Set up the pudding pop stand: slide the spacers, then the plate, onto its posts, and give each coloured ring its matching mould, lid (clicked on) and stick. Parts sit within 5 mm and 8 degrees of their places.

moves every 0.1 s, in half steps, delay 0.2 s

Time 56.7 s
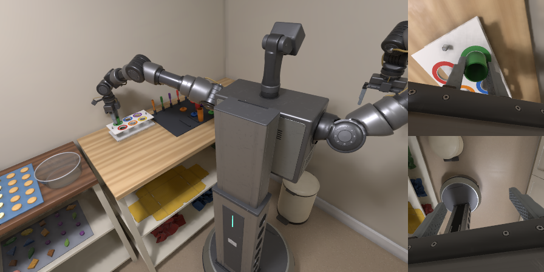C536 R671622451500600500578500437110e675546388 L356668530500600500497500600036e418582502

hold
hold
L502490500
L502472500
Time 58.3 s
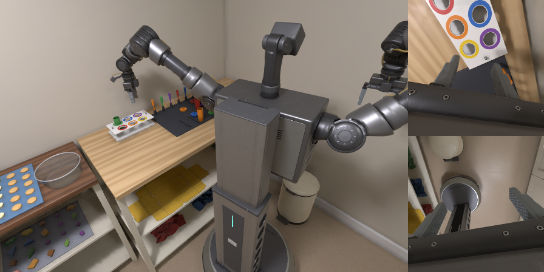C536 R671622451500600500578500437110e675546389 L390642545499600500497500600057e433552497

L607518548
L609518547e512494521
L609518547e515496529
L607518548
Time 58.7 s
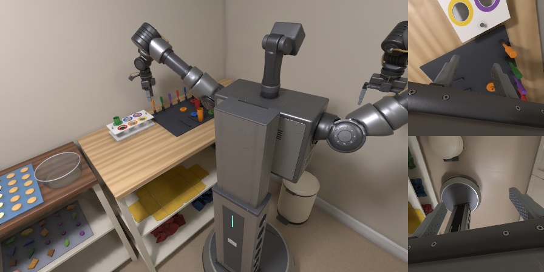C536 R671622451500600500578500437110e675546388 L411646554499600500497500600057e435550498

L607518548
L607518548
L607518548
L607518549
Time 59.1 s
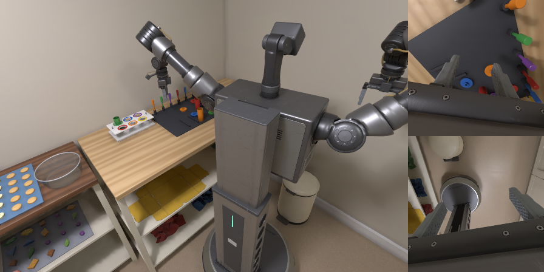C536 R671622451500600500578500437110e675546389 L433649563499600500497500600057e438550505

L609520549
L607520548
L607522548
L605526546e545518570
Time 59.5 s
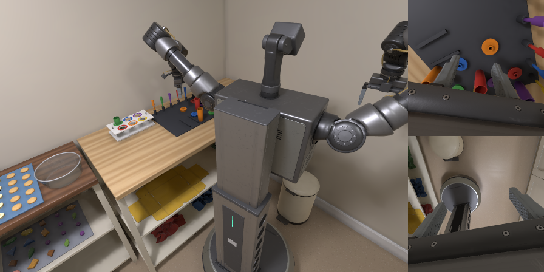C536 R671622451500600500578500437110e675546388 L454653573500600500497500600057e442553516

L590528539
L563528528
L534520515
L513512505
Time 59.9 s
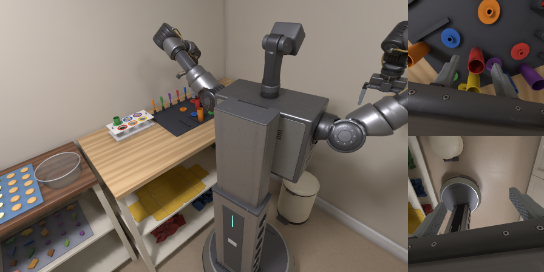C536 R671622451500600500578500437110e675546388 L473658581499600500497500600057e450556529

hold
L500500500
hold
L500500500
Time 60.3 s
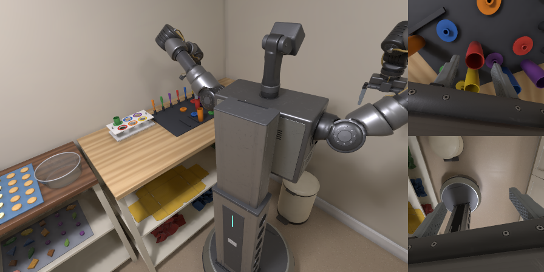C536 R671622451500600500578500437110e675546388 L476661582500600500497500600057e452558533

L500512498
L502528498
L502538498
L502540500
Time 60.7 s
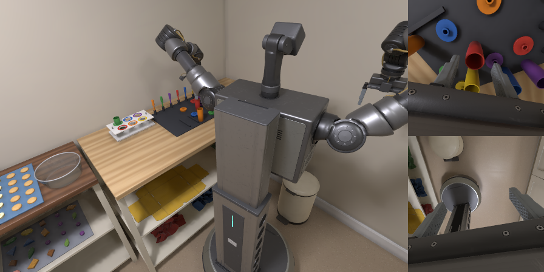C536 R671622451500600500578500437110e675546388 L476662582500600500497500600057e452559533

L502532498
L500522498
L500510498
hold
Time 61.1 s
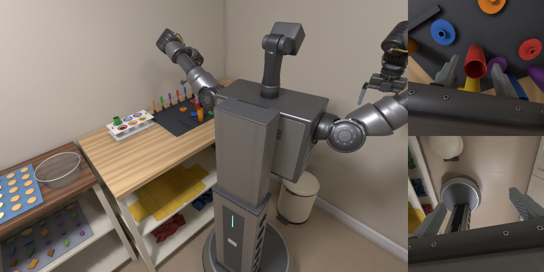C536 R671622451500600500578500437110e675546388 L477669582500600500497500600057e451563536

L500500500
L500500500500500500474
hold
hold
hold
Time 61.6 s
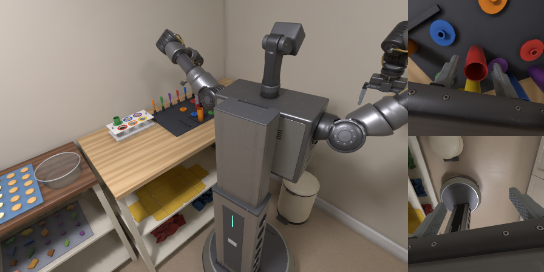C536 R671622451500600500578500437110e675546388 L477670582500600500497500600053e451564536

hold
hold
L500490500500500500495
L500474500
L491460495
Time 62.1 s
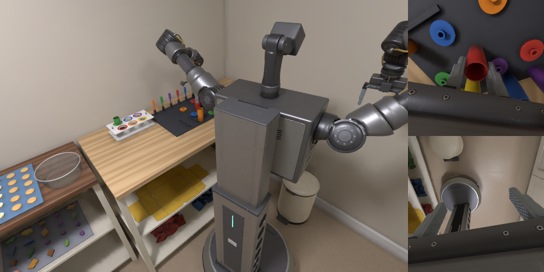C536 R671622451500600500578500437110e675546388 L477670582500600500497500600035e451564536

L476454484
L453458471
L425468453
L404476443e456474426
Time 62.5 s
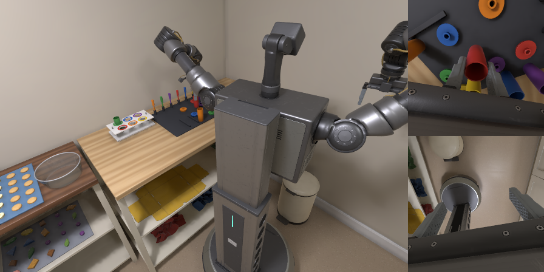C536 R671622451500600500578500437110e675546389 L475664581500600500497500600035e450560533

L395480438e462472423
L397484436
L399486436
L397486438
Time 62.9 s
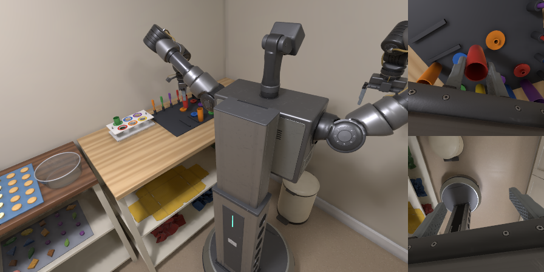C536 R671622451500600500578500437110e675546389 L455658569501600500497500600035e442555519

L395486438
L397488438
L397488438
L397486438
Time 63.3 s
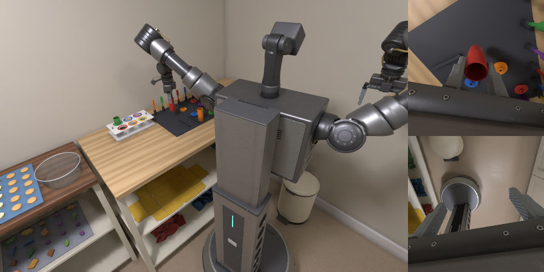C536 R671622451500600500578500437110e675546388 L435655557501600500497500600035e436552504

L397486438
L399486440
L397488440
L397488438
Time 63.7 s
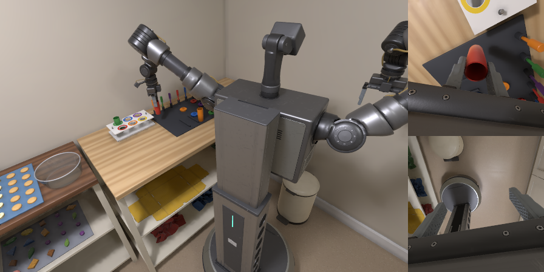C536 R671622451500600500578500437110e675546388 L414653545501600500497500600035e433550493

L397488438
L399488438
L397490438
L397494438
